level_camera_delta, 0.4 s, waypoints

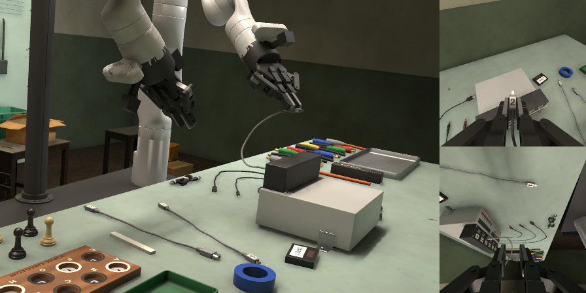R -56 139 980, 48 76 44, -72 6 69, 21. L 157 96 1071, 50 62 -61, -80 6 -60, 10. Camera 340, 2 19 98, 99 -11 0

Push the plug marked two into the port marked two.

R458516520490510515500 L477572539508467513490
